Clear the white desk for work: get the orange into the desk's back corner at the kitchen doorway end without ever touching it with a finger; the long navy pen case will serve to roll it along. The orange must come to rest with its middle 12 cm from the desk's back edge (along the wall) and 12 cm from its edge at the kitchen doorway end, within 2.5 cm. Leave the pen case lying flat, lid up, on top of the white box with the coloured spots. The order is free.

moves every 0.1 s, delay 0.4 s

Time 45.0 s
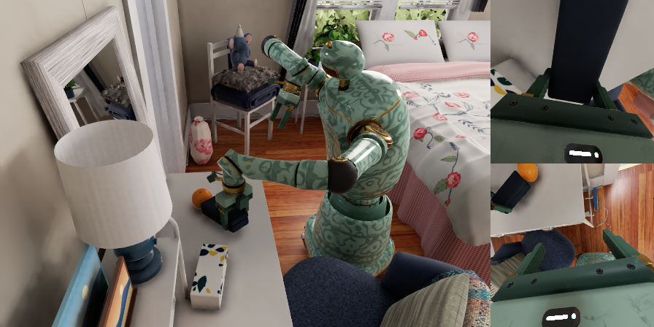C534 R530648531463589473480521596110e529595614 L493687438502600497574500567071e560622416

L490499512
L491499512
L491499512
L490499511
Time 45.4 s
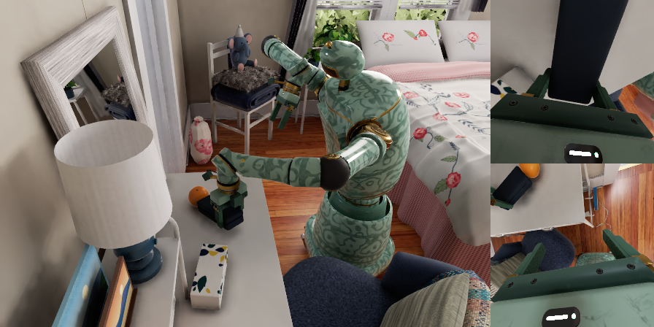C534 R530648531463589473480521596110e529595614 L489688440503600497575500566071e556622418

L490499511
L491498511
L491498511
L492499510
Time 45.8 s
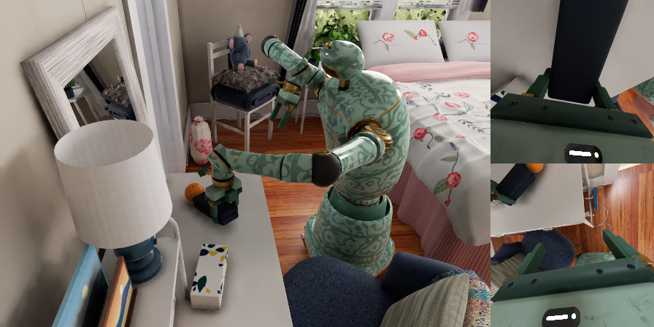C534 R530648531463589473480521596110e529595614 L485688445503600497575500566071e552622422

L494499508
L498499504
hold
hold
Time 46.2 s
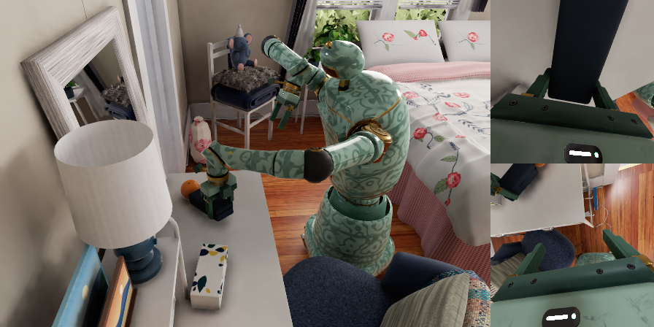C534 R530648531463589473480521596110e529595614 L481687450503600497575500566071e547622427

hold
L497499502500501501500
L494499503500502501500
L493498505500502500500
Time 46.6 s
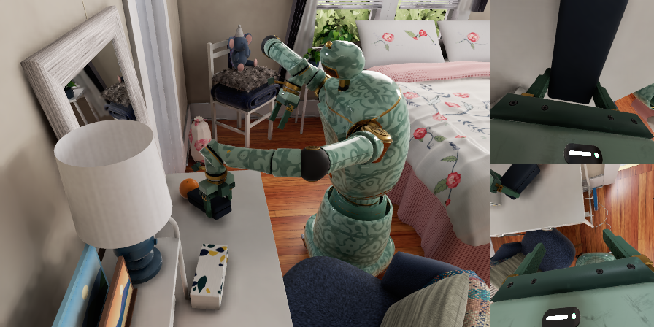C534 R530648531463589473480521596110e529595614 L480688451503600497575500566071e546622429

L493498505501502500500
L493498507
L493499508
L494499508
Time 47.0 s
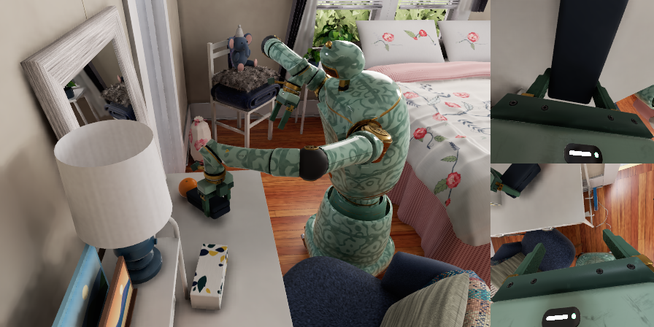C534 R530648531463589473480521596110e529595614 L478688452502600497576500565071e545623430

L494499508
L495499507
L495499507
hold
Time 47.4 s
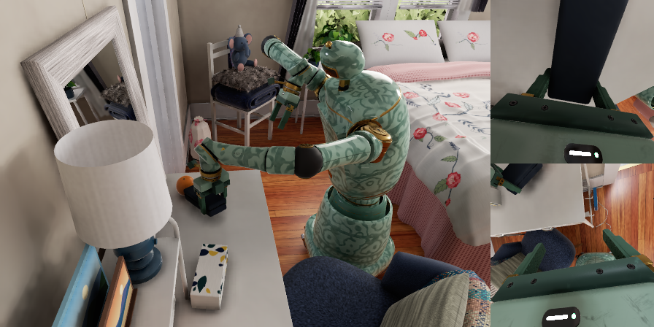C534 R530648531463589473480521596110e529595614 L475687455502600498577500564071e542623433

hold
hold
L504497496
L508494492500500501500
